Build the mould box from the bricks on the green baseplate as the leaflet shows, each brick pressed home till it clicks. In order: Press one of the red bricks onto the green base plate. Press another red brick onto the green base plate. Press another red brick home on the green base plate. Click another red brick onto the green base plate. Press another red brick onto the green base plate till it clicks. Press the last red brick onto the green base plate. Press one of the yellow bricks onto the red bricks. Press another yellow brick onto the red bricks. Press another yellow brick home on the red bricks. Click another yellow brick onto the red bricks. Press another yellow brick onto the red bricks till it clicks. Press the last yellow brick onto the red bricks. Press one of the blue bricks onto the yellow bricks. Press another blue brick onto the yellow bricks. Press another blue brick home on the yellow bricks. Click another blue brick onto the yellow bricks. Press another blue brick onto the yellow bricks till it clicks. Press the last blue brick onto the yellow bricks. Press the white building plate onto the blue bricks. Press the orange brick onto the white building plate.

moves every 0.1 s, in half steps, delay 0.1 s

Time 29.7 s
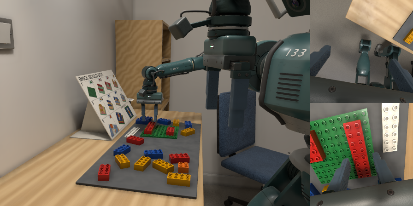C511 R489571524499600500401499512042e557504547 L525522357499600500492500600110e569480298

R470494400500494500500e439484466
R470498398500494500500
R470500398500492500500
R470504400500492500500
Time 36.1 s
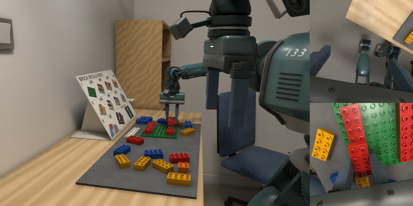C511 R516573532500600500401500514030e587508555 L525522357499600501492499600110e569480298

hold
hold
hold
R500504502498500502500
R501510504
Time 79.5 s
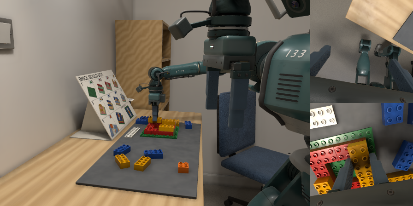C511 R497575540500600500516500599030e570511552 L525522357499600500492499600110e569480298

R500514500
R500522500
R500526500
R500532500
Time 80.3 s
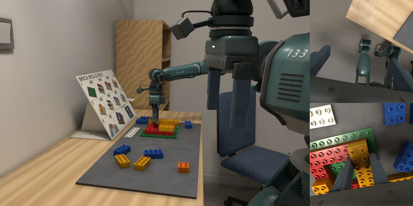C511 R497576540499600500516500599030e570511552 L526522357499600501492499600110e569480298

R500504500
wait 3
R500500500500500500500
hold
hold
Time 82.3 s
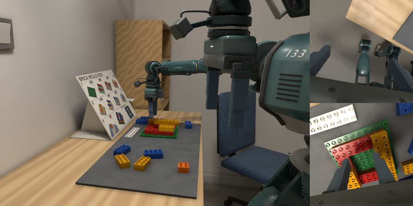C511 R493567526500600500530500595042e566511551 L526522357499600500492500600110e569480298

R472510399500528500500
R472508399500528500500
R472510399500530500500
R472510399500530500500e436510456
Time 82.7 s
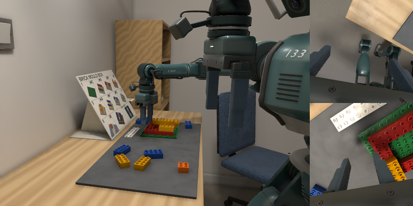C511 R487569503500600500550500587042e552515544 L525522357499600500492500600110e569480298

R473510401500530500500
R471510402500528502500
R472514399500528500500
R473514401500530500500
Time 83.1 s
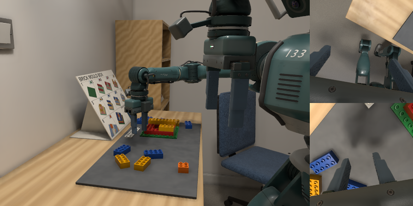C511 R481571481500600500568500573042e538518533 L525522357499600500492500600110e569480298

R473512401500530502500
R472512399500528502500
R473514401500528500500
R473514405500528500500
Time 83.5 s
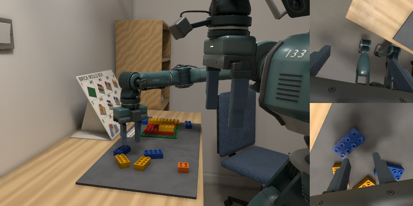C511 R475574458500600500583500556042e526522517 L525522357499600500492500600110e569480298

R478512419500524502500
R484510444498516502500
R490508467498510502500
hold
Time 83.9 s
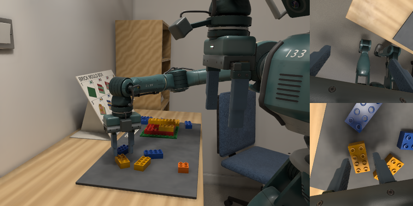C511 R471577443500600500591500542042e519523501 L525522357499600500492500600110e569480298

R499500496500500500500
hold
hold
R500508502
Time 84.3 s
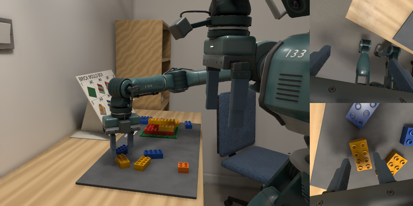C511 R470577442500600500591500541042e518524499 L525522357499600500492499600110e569480298

R500516500
R500520500
R502520500
R500514500
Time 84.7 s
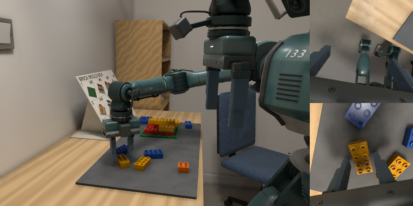C511 R471581442500600500591500541042e519526499 L525522357499600500492499600110e569480298

R500508500
R500504500
hold
R500500500500500500460
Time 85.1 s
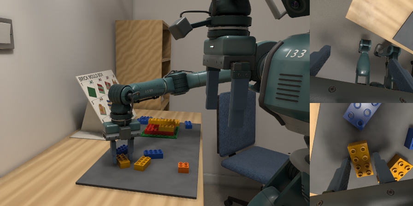C511 R470582442500600500591500541042e519526499 L525522357499600500492499600110e569480298

R500500500500500500460
R500500500500500500464
hold
R500498500
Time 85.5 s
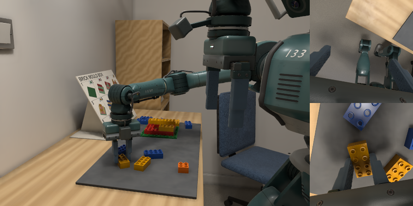C511 R470582442500600500591500541030e519526499 L525522357499600500492499600110e569480298

R500486500
R501470504500498500500
R508454525500486500500
R515444552500472500500
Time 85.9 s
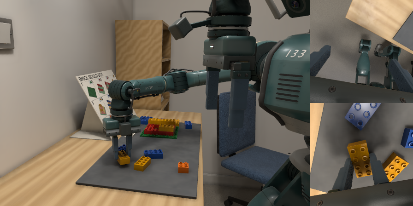C511 R471578443500600500590500544030e519525500 L525522357499600501492499600110e569480298

R523454575500468498500
R527468587500466498500
R529478594500464498500
R531484596500464498500
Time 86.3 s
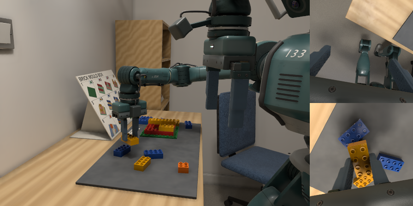C511 R476568460500600500576500565030e524520514 L525522357499600501492499600110e569480298

R531490598500464500500
R529494596500466500500
R529496596500466498500
R531498598500464498500
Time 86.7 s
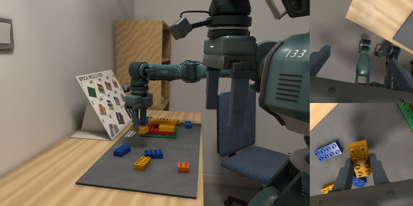C511 R483566482499600500556501583030e536518531 L525522357499600501492499600110e569480298

R531502598500464500500
R529504596500466500500
R528506592500466498500
R527508583500468500500
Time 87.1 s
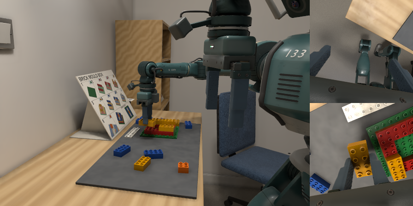C511 R489567504500600499531501595030e551515543 L525522357499600501492499600110e569480298

R519510562502478500500
R513508538502486500500
R505504519
R501500506500498500500
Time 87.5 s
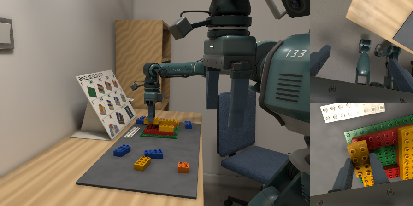C511 R493569516500600500516500599030e560514548 L525522357499600501492499600110e569480298

R500500500
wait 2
R500506498
R500512498498498502500
R500518500
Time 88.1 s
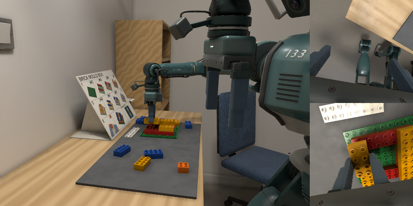C511 R493569516500600500516500599030e561514549 L525522357499600500492499600110e569480298

R500522500
R502520500
R504516499
R502512500
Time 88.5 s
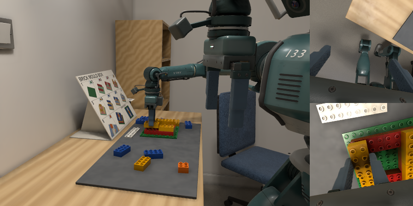C511 R493574516499600499515501599030e561515549 L525522357499600500492499600110e569480298

R500510500
R500514500
R500520498
R500526498
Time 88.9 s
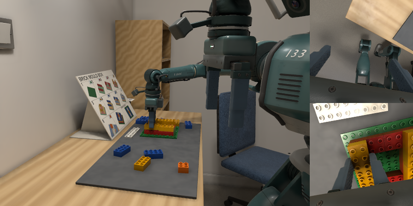C511 R493575516498600500515501599030e561515549 L526522357499600501492499600110e569480298

R500530498e496500499
R500530498
hold
R502520500
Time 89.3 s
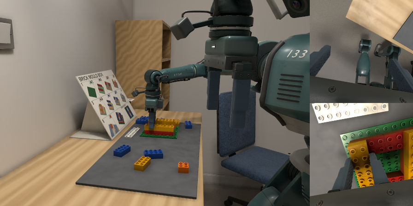C511 R493576516498600500515500599030e561514549 L526522357499600501492499600110e569480298

R502508500
R500504498
R500504498
hold
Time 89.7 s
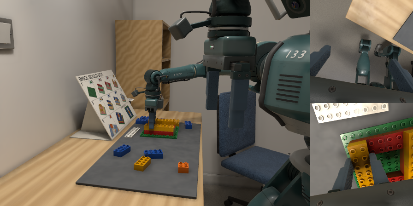C511 R493576516498600500515500599030e561514549 L526522357499600501492499600110e569481298

hold
R500500500500500500500
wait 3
R500500500500500500512
hold
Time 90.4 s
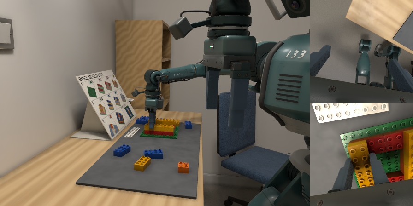C511 R493576516498600500515500599031e561514549 L525522357499600500492499600110e569480298

hold
hold
hold
R500490500500500498500
R499476496499498496500
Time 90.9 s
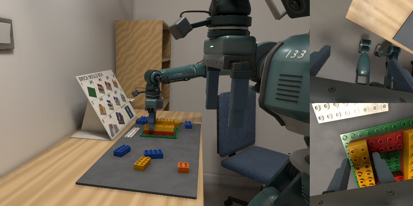C511 R493576516499600500515500599042e561514549 L525522357499600500492499600110e569480298

R497464472500484498500
R496458440500468500500
R492472410500454500500
R489492390500444500500
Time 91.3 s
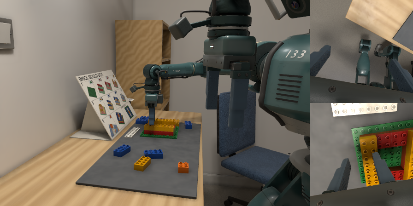C511 R493569509500600500503500600042e558514547 L525522357499600500492500600110e569480298

R489506382500440500500
R489512380500440500500
R489516378500440500500e427512440
R489518380498440498500
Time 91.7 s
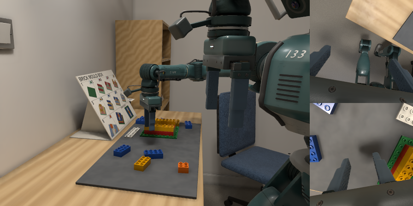C511 R491569483500600500459500591042e543517538 L525522357499600500492500600110e569480298

R489518380498440498500
R489520380500440500500
R491522388500444502500
R492522398498448500500
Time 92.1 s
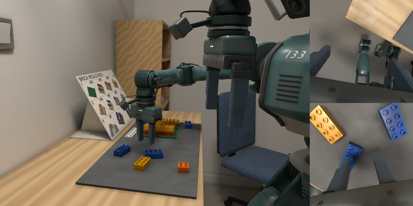C511 R489573456500600501422500563042e527520520 L525522357499600500492500600110e569481298

R494518422498460500500
R495512450498476500500
R498506476498488500500
hold
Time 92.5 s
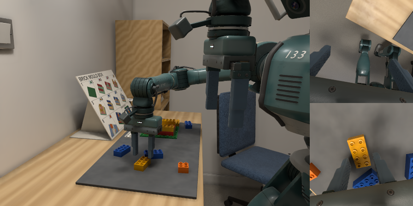C511 R487577439500600500407500536042e520523506 L525522357499600500492500600110e569481298

hold
R500508502
R498516502
R498520502
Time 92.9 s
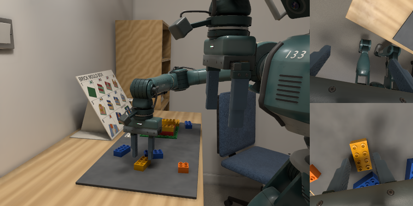C511 R487578438500600500406500534042e520523506 L525522357499600500492499600110e569481298

R500520500
R500516500
R500510500
hold
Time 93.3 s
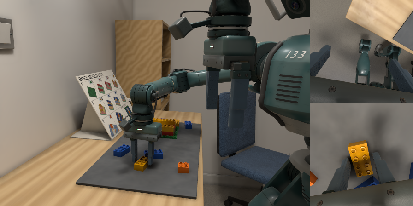C511 R487582438500600500406500535042e521525506 L525522357499600500492499600110e569481298

R500502500
R500500500500500500460
R500500500500500500460
R500500500500500500460
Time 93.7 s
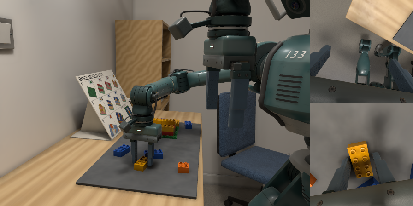C511 R487583438500600500406500535040e521525505 L525522357499600500492499600110e569481298

hold
R500498500
R500484500
R501468504
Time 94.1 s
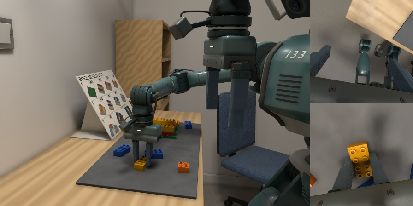C511 R487582438500600500406500535030e521525505 L525522357499600500492499600110e569481298

R506450521500498500500
R514438542500496500500
R524448567500494500500
R530466588502494498500
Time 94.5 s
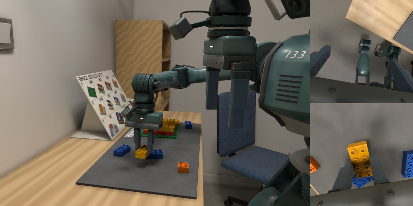C511 R489572443499600499406500533030e522520511 L525522357499600501492499600110e569481298

R531480598502494498500
R531486598500494498500
R534492602500494500500
R534496602500494500500
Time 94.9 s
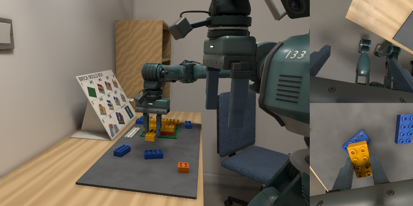C511 R495566464500600500404500529030e533517529 L525522357499600501492499600110e569481298

R534498600502494498500
R533498598502492498500
R534500600500492500500
R532504600500494500500
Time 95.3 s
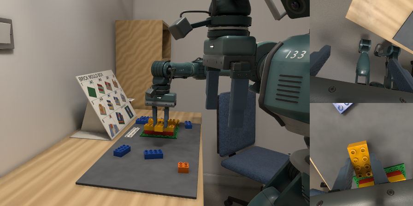C511 R503566486500600500403500523030e551514544 L525522357499600501492499600110e569481298

R532506600500494498500
R533506598500494498500
R531508596500494500500
R530510590502494500500
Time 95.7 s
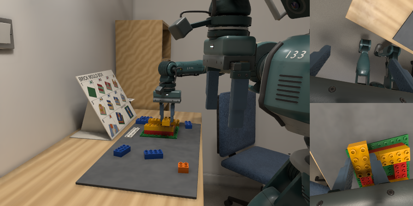C511 R510567509500600499402500518030e571510552 L525522357499600501492499600110e569481298

R522510565
R513508540500498500500
R505504517
hold
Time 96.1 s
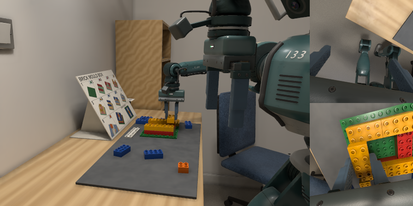C511 R515569524500600500401500515030e583507555 L525522357499600501492499600110e569481298

R500500500
hold
hold
R500506498492500501500
R498512498487500504500
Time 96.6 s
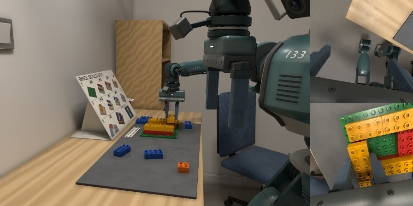C511 R515569524500600499401500515030e583507555 L525522357499600500492499600110e569481298

R498512500490500504500
R500510502494500501500
R501506504498500500500
R501504504502500500500
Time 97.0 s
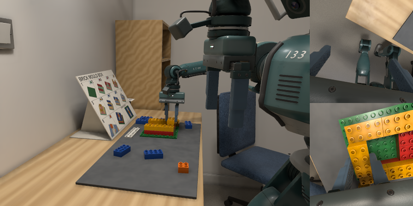C511 R515572525498600492401499515030e585506555 L525522357499600500492499600110e569481298

R500504502508500499500
R500506500512500498500
R500508498
R500508498504500499500
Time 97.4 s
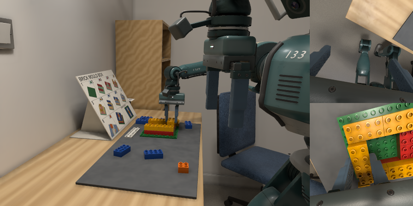C511 R515573525499600498401499515030e584507555 L525522357499600500492499600110e569481298

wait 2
R500500500
hold
R500502500
R500504500
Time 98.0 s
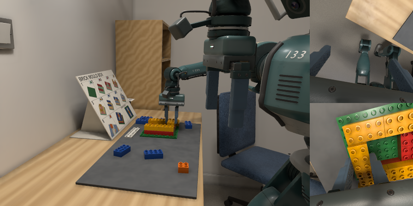C511 R515574525499600499401499515030e583507555 L525522357499600500492499600110e569481298

R500508500
R500510500
R500510500
R500514500
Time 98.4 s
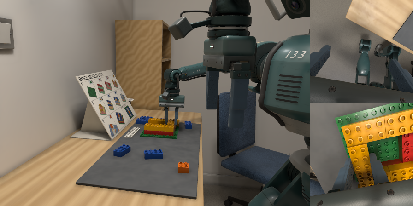C511 R515575525499600499401499515030e583507555 L525522357499600500492499600110e569481298

R500518500
R500524500
R500526500
R500526500
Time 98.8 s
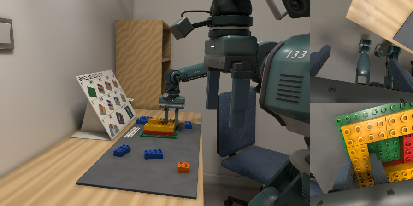C511 R515576525499600500401499515030e583507555 L526522357499600501492499600110e569481298

R500528500
R500518500
R500506500
R500504500
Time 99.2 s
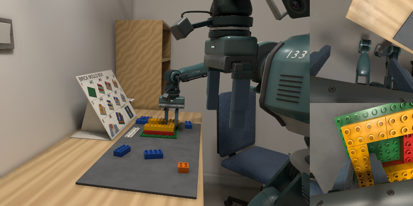C511 R515576525499600500401499515030e583508555 L526522357499600501492499600110e569481298

hold
hold
hold
R500500500500500500500
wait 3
R500500500500500500510
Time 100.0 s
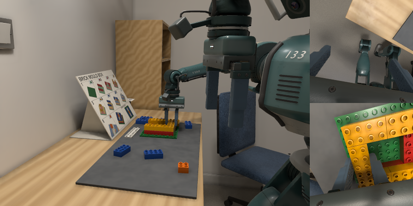C511 R515576525499600500401499515030e583508555 L525522357499600500492499600110e569481298

R500500500500500500508
hold
hold
hold
R500490502
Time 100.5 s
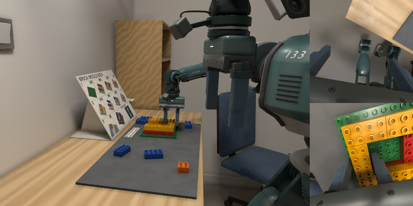C511 R515576525499600500401499515038e583508555 L525522357499600500492499600110e569481298

R501476504500500498500
R508458523502498498500
R515448548
R521472572500498500500
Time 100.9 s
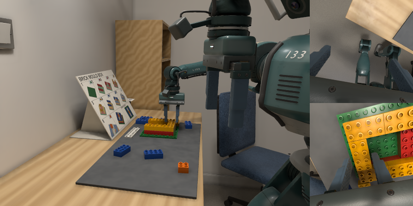C511 R515571527500600500401500515038e585507555 L525522357499600500492499600110e569481298

R526510589
R526536591500498500500
R525546583500498500500
R519540560
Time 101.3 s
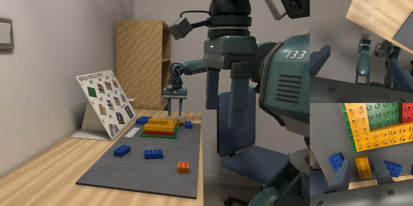C511 R521572547500600500401500513038e595502555 L525522357499600501492499600110e569481298

R513528538
R505514519
R501504506
hold
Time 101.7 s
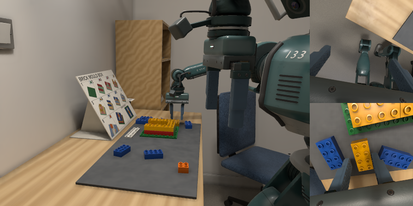C511 R523577555500600500401500513038e596502555 L525522357499600501492499600110e569481298

hold
R500508500
R498516502
R498520502
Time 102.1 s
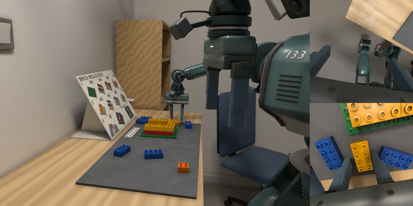C511 R523579555500600500401500513038e595502555 L525522357499600501492499600110e569481298

R500520500
R500516498
R500510500
hold
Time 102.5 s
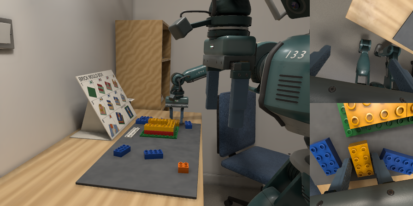C511 R523583555500600500401500513038e594502555 L525522357499600500492499600110e569481298

hold
R500500500500500500462
hold
hold
